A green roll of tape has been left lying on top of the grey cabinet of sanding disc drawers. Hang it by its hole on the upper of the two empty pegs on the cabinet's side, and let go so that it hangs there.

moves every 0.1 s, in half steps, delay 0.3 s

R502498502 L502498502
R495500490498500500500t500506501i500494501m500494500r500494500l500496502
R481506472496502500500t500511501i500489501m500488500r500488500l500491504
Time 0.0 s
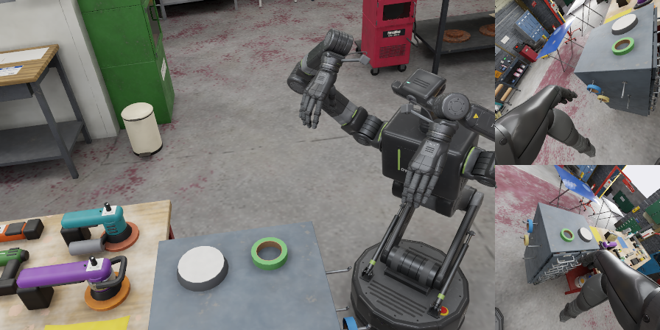C537 R539682544500600500435500424096t515488623i521606624m504606625r487607622l472604602e531684618 L590698470500600500565500576096t515512623i521394624m504394625r487393622l472396602e674686473

R468512451494504503500t500511501i500488501m500488500r500488500
R456518434492504503500t500512500i500488500m500488500r500488500
R447524420490504503500t500512500i500489500m500488500r500488500l501495503
R444530417490506503500t500512500i500489500m500488500r500488500l501490503e489510461
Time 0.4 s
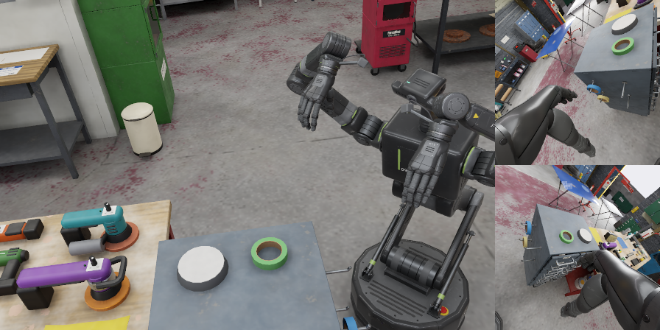C537 R536683540500600498434499425086t515496624i521596626m504597625r488598622l472598605e530685617 L590698470500600500565500576096t515512623i521394624m504394625r487393622l472396602e674686473

R442532415490506503500t500512500i500489500m500488500r500489500l500488502e489512461
R444532417488506503500t500505500i500498500m500499500r500495500l500490501e488514457
R444534417488506503500t501515498i500493499m500497499r500496500l500493500e488518455
R442538417488506503500t500501500i500498500m500497500e488520453
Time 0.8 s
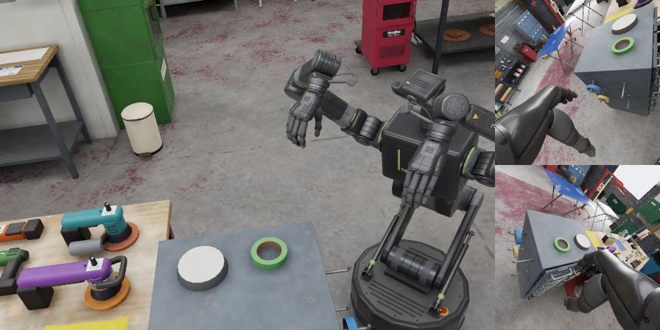C537 R524689523498600492431493428057t515511624i521582626m504582625r488582622l473588609e527687609 L589698470500600500565500576096t515512623i521394624m504394625r487393622l472396602e674686473

R442538417488506503500t500504500i500495500m500496500e490520451
R445540419488506503500t501513498i500491499m500493500
R447542418488506503500t500498500i500501500m500499500
R447544418488506503500m500501500
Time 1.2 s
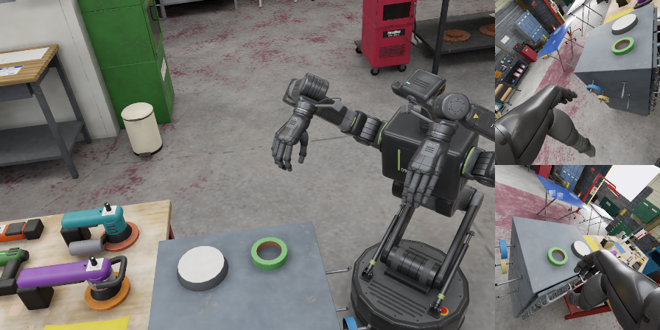C537 R511697504496599485429487431042t515520624i521576625m504577625r488577622l473579609e525690599 L590697470500600500565500576096t515512623i521394624m504394625r487393622l472396602e674686473

R447546418488506503500
R447548422488506503500
R447550422488506503500
R447552422488506503500
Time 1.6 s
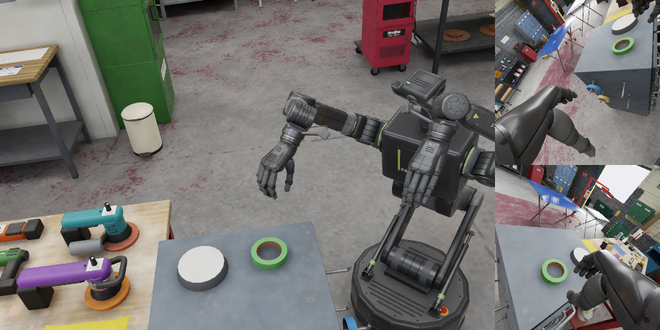C537 R499707485494597477426481436041t515520624i521576625m504576625r488577622l473579609e524696587 L590698470500600500565500576096t515512623i521394624m504394625r487393622l472396602e674686473

R452554428488506503500
R456554436488506503500
R465548449490506503500
R477538464492504503500
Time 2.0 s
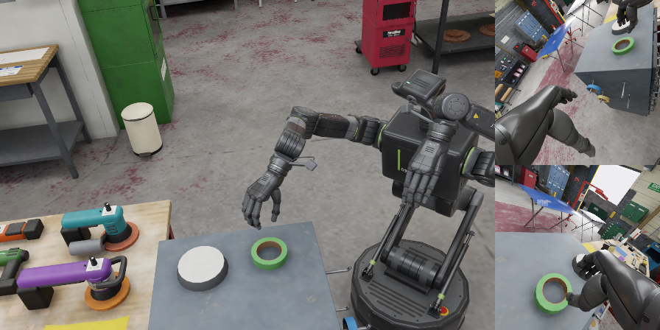C537 R487718468492595471424475440044t515518624i521577625m504576625r488577622l473579609e525703573 L590698470500600500565500576096t515512623i521394624m504394625r487393622l472396602e674685473

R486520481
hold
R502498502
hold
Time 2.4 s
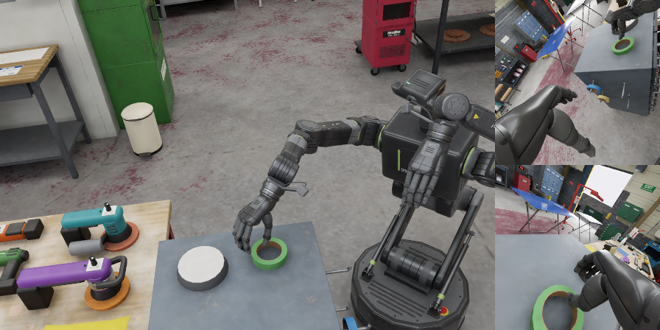C537 R480728457489593466422470444044t515518624i521577625m504576625r488577622l473579609e527711562 L590698470500600500565500576096t515512623i521394624m504394625r487393622l472396602e674685473

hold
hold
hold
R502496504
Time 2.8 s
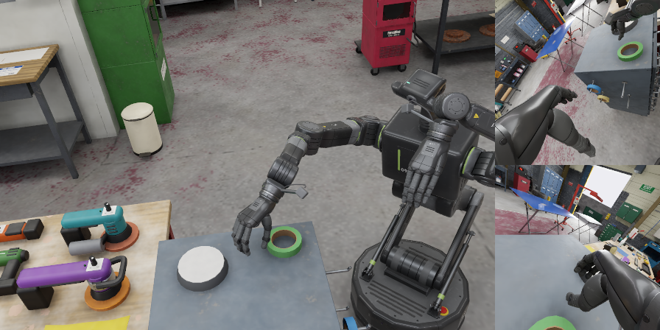C537 R480729457489593465422470445044t515518624i521577625m504576625r488577622l473579609e528712561 L590698470500600500565500576096t515512623i521394624m504394625r487393622l472396602e674685473

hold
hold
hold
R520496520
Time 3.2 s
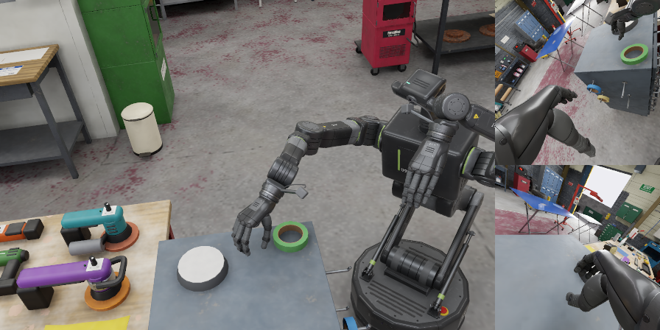C537 R480729457489593465422470445044t515518624i521577625m504576625r488577622l473579609e528712561 L590698470500600500565500576096t515512623i521394624m504394625r487393622l472396602e674686473

R542498539
R555498555
R561498559e476476568
R555498551e485478558
R544500538
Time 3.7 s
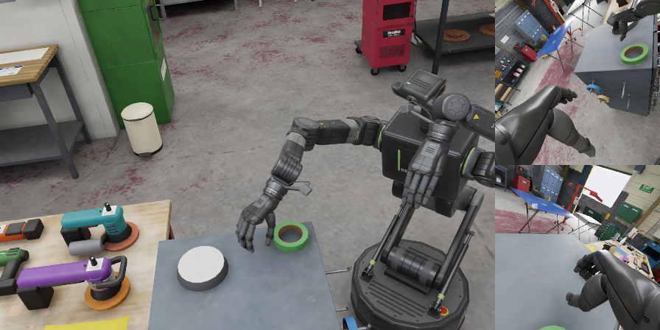C537 R484729461489593465422470445044t515518624i521577625m504576625r488577622l473579609e524710568 L590698470500600500565500576096t515512623i521394624m504394625r487393622l472396602e674686473

R524500522
R509498507
hold
hold
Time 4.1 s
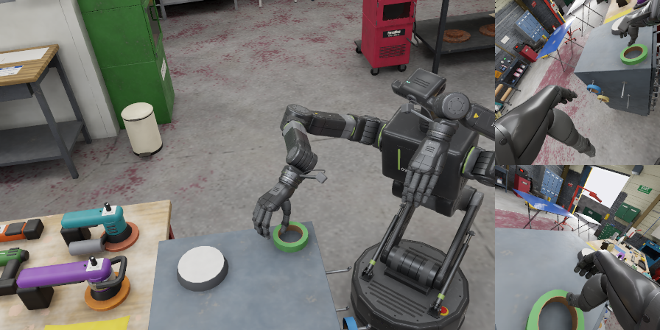C537 R495729471488593465422469445044t515518624i521577625m504576625r488577622l473579609e520705581 L590697470500600500565500576096t515512623i521394624m504394625r487393622l472396602e674685473

R502512502t500503500i500497500m500497500r500497500l500497500
R502526500t500505500i500495500m500495500r500495500l500495500
R500538500i500495500m500495500r500495500l500495500
R500536500t500504500i500495500m500495500r500495500l500495500
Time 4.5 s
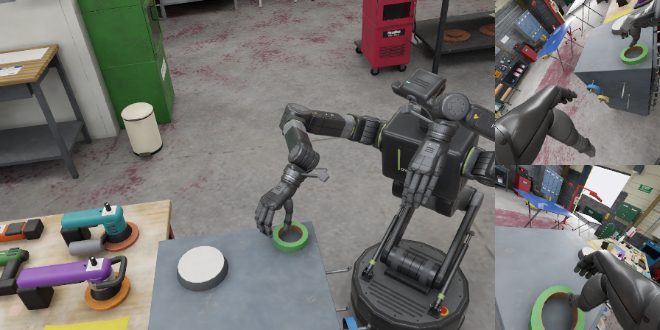C537 R496729472489593465422470445044t515518624i521577625m504576625r488577622l473579609e520705582 L590698470500600500565500576096t515512623i521394624m504394625r487393622l472396602e674685473

R502532500t500503500i500495500m500495500r500495500l500495500
R502524502t500503500i500495500m500495500r500495500l500495500
R502514502t500503500i500495500m500495500r500495500l500495500
R502510502t500504500i500495500m500495500r500495500l500495500
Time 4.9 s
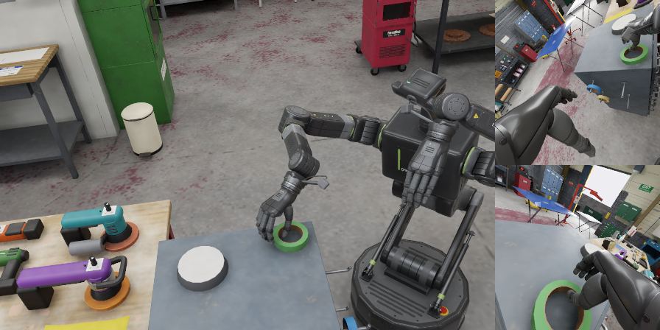C537 R496736472489593465422470445033t515523624i521571625m504571625r488571622l472573609e518708582 L590698470500600500565500576096t515512623i521394624m504394625r487393622l472396602e674685473

Ri500495500m500495500r500495500l500495500
Rt499503500i500494500m500495500r500495500l500495500
Rt499503500i500494500m500495500r500495500l500495500
Rt499503500i500494500m500495500r500494500l500495500
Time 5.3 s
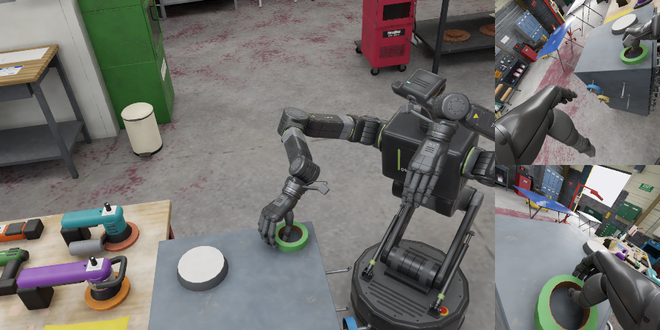C537 R496740472489593465422470445021t516527624i521564626m504563625r488564622l472566609e517710582 L590697470500600500565500576096t515512623i521394624m504394625r487393622l472396602e674685473

Rt500503501i500494500m500495500r500494500l500495500
Rt500501501i500497500m500495500r500494500l500495500
Rt500498500i500499499m500495500r500495500l500495500
R500500502t500506498i500494498m500499499r500494500l500494500
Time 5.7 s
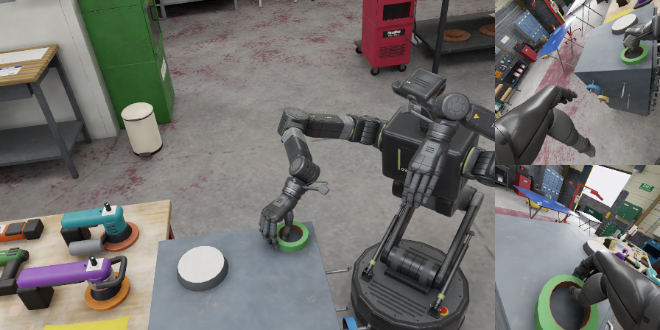C537 R496740472489593465422470445011t515531624i521557626m504557625r488557622l472559609e517710582 L590698470500600500565500576096t515512623i521394624m504394625r487393622l472396602e674685473

R502490502t501518494i499488495m500497497
R502476502t502529489i499483493m500494496l501497500
R502458502t503531487i498481492m501492496
R502448502
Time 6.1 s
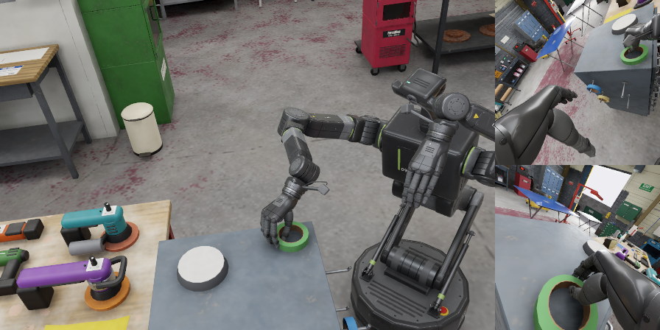C537 R496740472489593465422470445009t516531624i521556626m504554626r487551622l472554609e517710582 L590698470500600500565500576096t515512623i521394624m504394625r487393622l472396602e674685473

R502448502i498481492m501491496l500499500
R502460502m500492496
R502476502
hold
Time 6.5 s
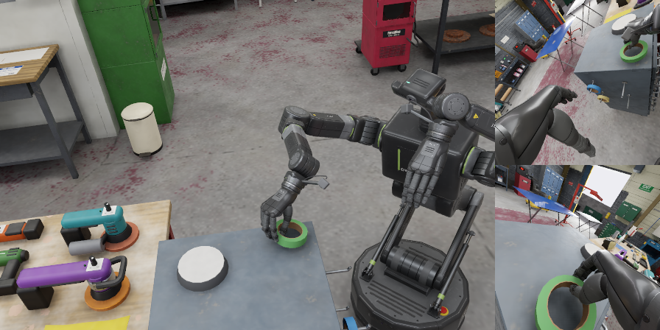C537 R496733472489593465422470445005t514535624i519555626m504554625r488548622l473551609e519707582 L590698470500600500565500576096t515512623i521394624m504394625r487393622l472396602e674685473

hold
hold
R514494497505498506500
R529488491509494513500
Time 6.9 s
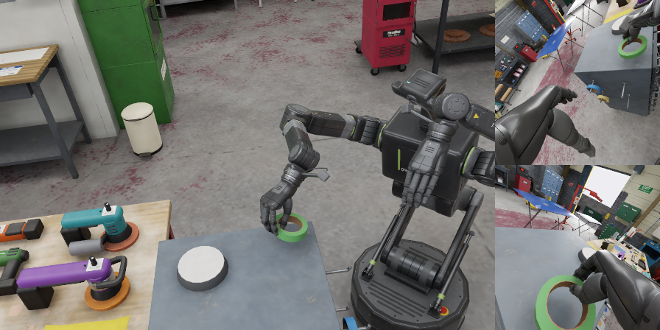C537 R496728472489593465422470445005t514534624i519555626m503554625r488548622l472550609e520705581 L590698470500600500565500576096t515512623i521394624m504394625r487393622l472396602e674685473

R549486486514488519500
R559488485516486523500
R567492482518484526500
R569496482521484528500
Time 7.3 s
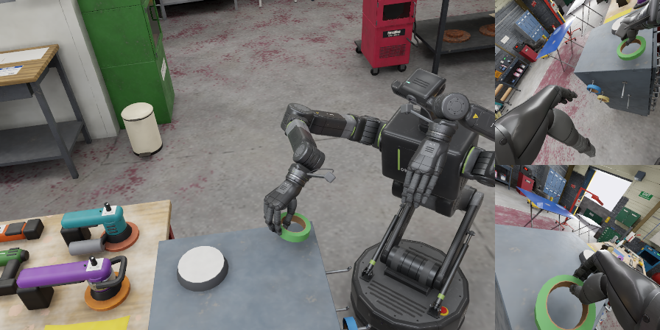C537 R500727471484594469426468441005t514534624i519555626m503554625r488548622l472550609e521704579 L590698470500600500565500576096t515512623i521394624m504394625r487393622l472396602e674685473

R571502482520482526500
R569508482520482526500e535478467
R569514482520482526500
R567518484520484526500
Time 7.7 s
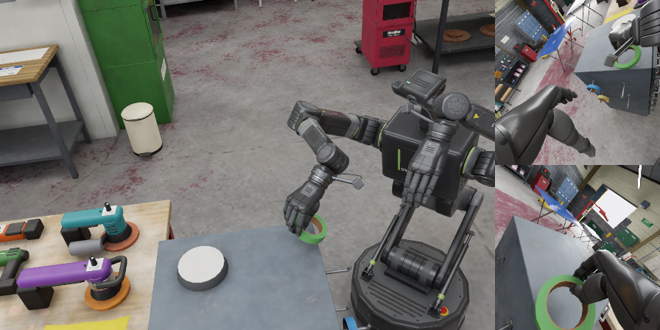C537 R513726467468593479441464428005t514534624i519555626m503554625r488548622l472550609e527699573 L590698470500600500565500576096t515512623i521394624m504394625r487393622l472396602e674685473

R563524486520484526500
R563528486519482528500
R561534487519482528500
R559538489520482526500
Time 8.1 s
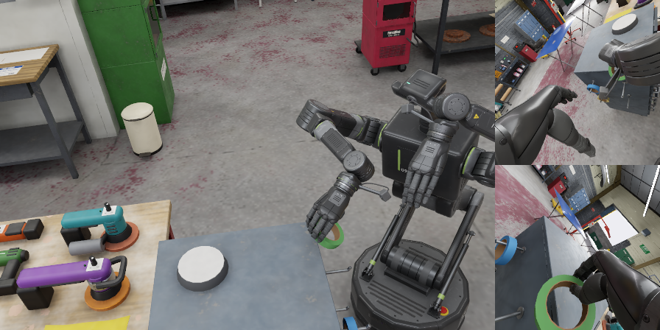C537 R527730463452587488458466416005t514534624i519555626m503554625r488548622l472550609e534695566 L590698470500600500565500576096t515512623i521394624m504394625r487393622l472396602e674686473

R555542489520484526500
R553546491520484526500
R551550491520482526500
R547552492520482526500e529522459
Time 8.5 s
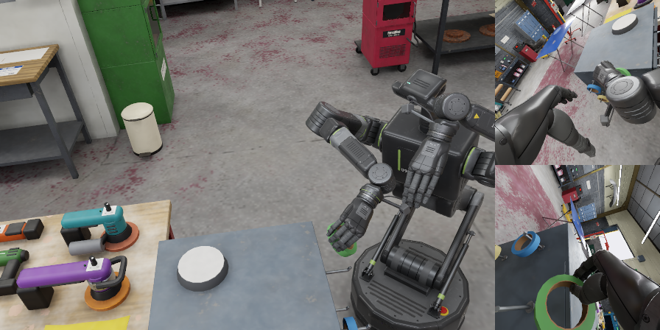C537 R540738460436577493477472407005t515535624i519555626m503554624r488548622l472550609e542694559 L590698470500600500565500576096t515512623i521394624m504394625r487393622l472396602e674686473

R544554494521482528500e514540459
R540560497521482528500m501493497e504556457
R534562497518484526500e501560462
R530562497518484526500e501564464
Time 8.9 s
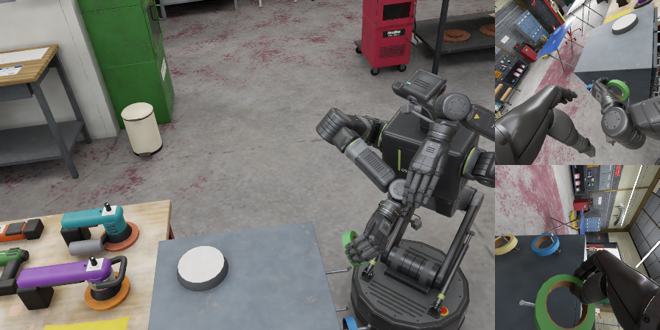C537 R550748458423563494494484402005t515535624i519555626m503554624r488548622l472550609e549696551 L590698470500600500565500576096t515512623i521394624m504394625r487393622l472396602e674686473

R526564500521482528500e501570466
R520566500520482526500e498570472
R516564501518484525500e500562478
R510556503516486523500e501552484
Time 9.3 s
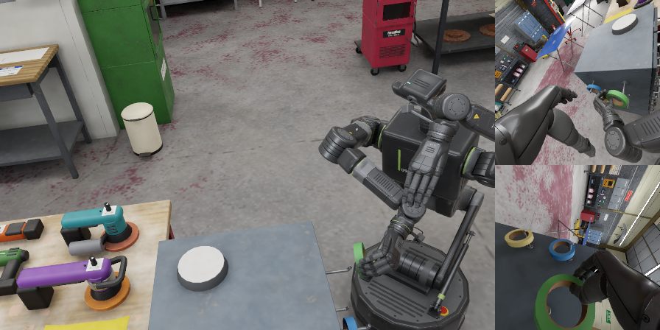C537 R557762456412547492508499400005t515535624i519555626m504554625r488548622l472550609e550709542 L590698470500600500565500576096t515512623i521394624m504394625r487393622l472396602e674686473

R504544504514488519500e497542490
R500532504509492513500e497532494
R498514504505496506500e496518498
R500502504
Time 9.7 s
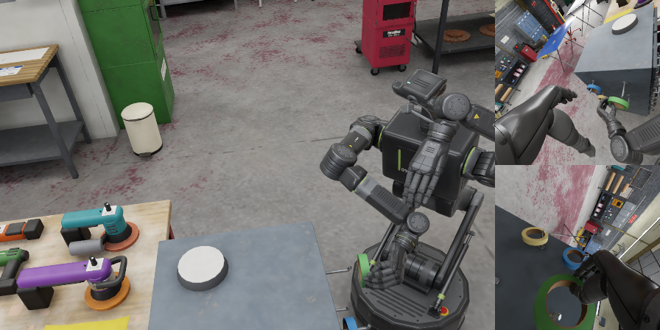C537 R560774456406532487518514403005t515535624i519555626m504554625r488548622l472550609e550722537 L590698470500600500565500576096t515512623i521394624m504394625r487393622l472396602e674685473

hold
R500496502500500500500
R496496502t502529487i500480491
R482496502e485512507
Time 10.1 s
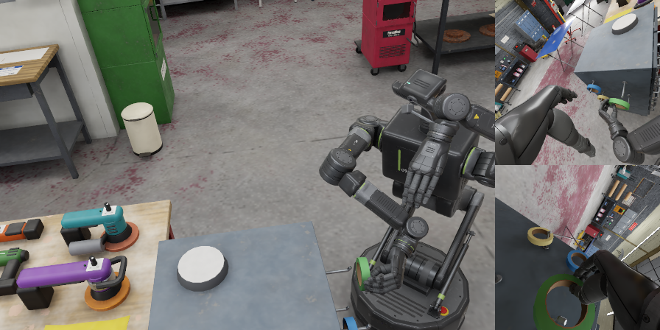C537 R559778456405528485521518404005t515535624i519555626m504554625r488548622l472550609e549726537 L590698470500600500565500576096t515512623i521394624m504394625r487393622l472396602e674686473

R464496503e469524515
R450498504i497482492e460528522
R444500503e468506521
R446504505i499480491e481484516
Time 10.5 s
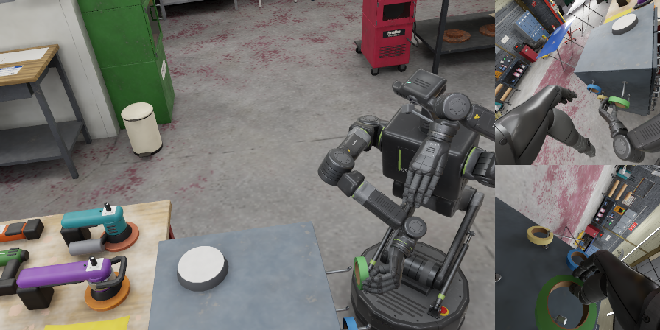C537 R557777456405528485521518404005t515535624i523555626m504554625r488548622l472550609e548727537 L590697470500600500565500576096t515512623i521394624m504394625r487393622l472396602e674685473

R454508506i503478490e489476513
R467516509e491492509
R477520512i500479491
R487520511i498481492
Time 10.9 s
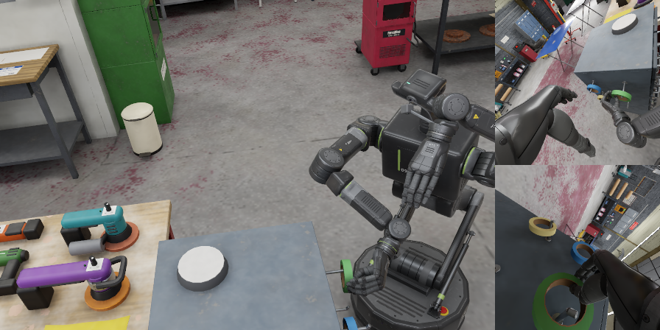C537 R546778456405528485520518404005t515535624i518556626m504554625r488548622l472550609e541728541 L590698470500600500565500576096t515512623i521394624m504394625r487393622l472396602e674686473

R495512507
R500504504i495484492
R500500504i492488495r501494497
Ri494485494m501491496
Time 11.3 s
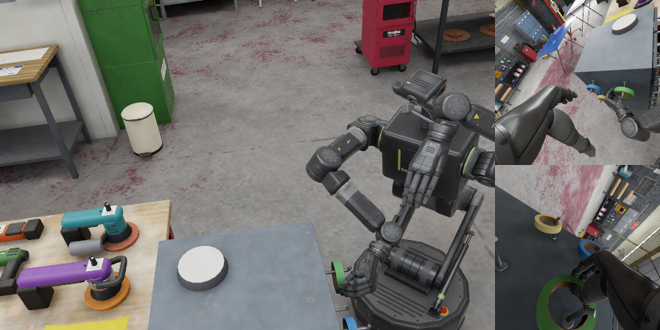C537 R541783458405528485521518404004t515535624i527553626m504554625r487549622l472550609e539728543 L590698470500600500565500576096t515512623i521394624m504394625r487393622l472396602e674685473

Rt504527488i499479491r501497498
Rr500499500
hold
Rt501514495i502488496m500495498
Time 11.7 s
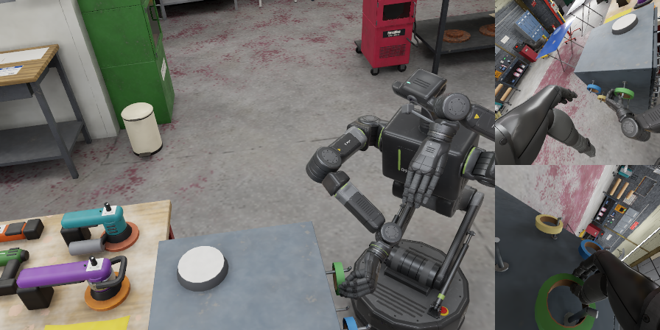C537 R541783458405528485521518404005t515536623i522556627m504555626r488546621l472550609e539728543 L590698470500600500565500576096t515512623i521394624m504394625r487393622l472396602e674685473

R502498502t500501500i502499500m500501500r500500499
R504498502t500499500i501501500r500501500l500501500
Rt500499500i500502500m500502500r500503500l500502500
R504498504t500499500i501502500m500502500r500503500l500503500
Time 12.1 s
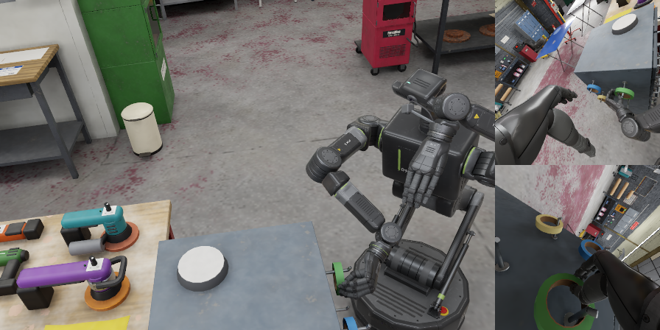C537 R541783458405528485520518404006t515535624i519556627m504555626r488546621l472550609e539728543 L590698470500600500565500576096t515512623i521394624m504394625r487393622l472396602e674685473

R508498503t500499500i501502500m500503500r500504500l500504500
R516496505t500493500i500509499m500509500r500513500l500512500
R528496504t500486500i500511499m500512500r500517501l499518500
R551498506t500490500i501511499m500511500r500519501l500516500e519518482
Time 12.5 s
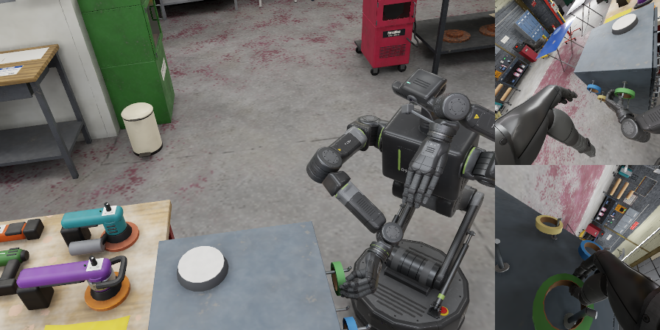C537 R542784458405528485520518404011t515533624i520559627m504558626r488549621l472552609e539728543 L590698470500600500565500576096t515512623i521394624m504394625r487393622l472396602e674685473

R577498507t500496500l500511500e520548478
R591498508l501505500e528568473
R597496508i500500499e538574473
R587498508e542560474
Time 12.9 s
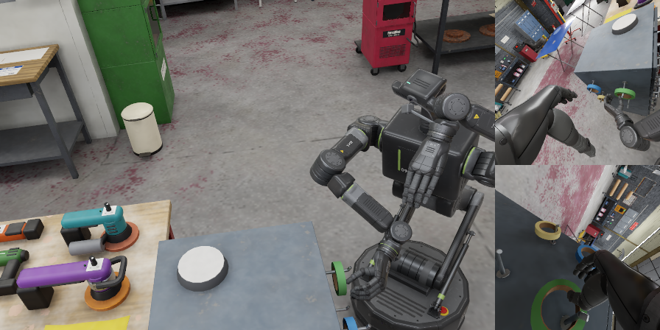C537 R551783459405528485521518404034t515521624i521570626m504570626r488568622l472570609e542730541 L590698470500600500565500576096t515512623i521394624m504394625r487393622l472396602e674686473

R565498508e538532479
R539498505
R514498503
hold
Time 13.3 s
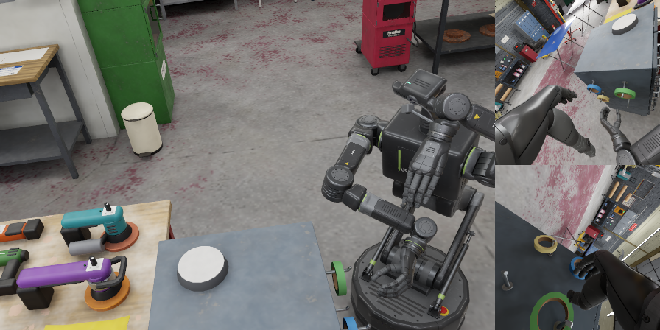C537 R570783460405528485521518404035t515522624i521571625m504571626r488572622l473574609e549743535 L590698470500600500565500576096t515512623i521394624m504394625r487393622l472396602e674685473

hold
hold
hold
hold
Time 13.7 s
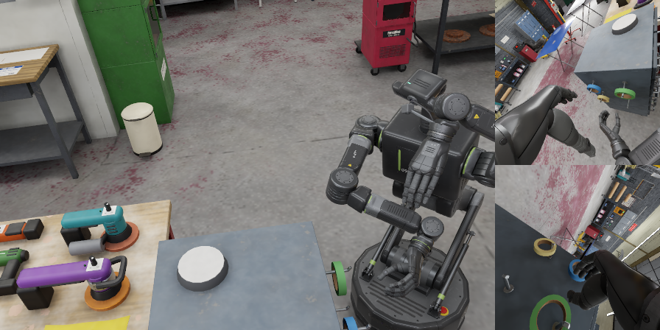C537 R573784460405528485520518404035t515522624i521571625m504571626r488572622l473574609e552745534 L590698470500600500565500576096t515512623i521394624m504394625r487393622l472396602e674686473

hold
hold
hold
hold
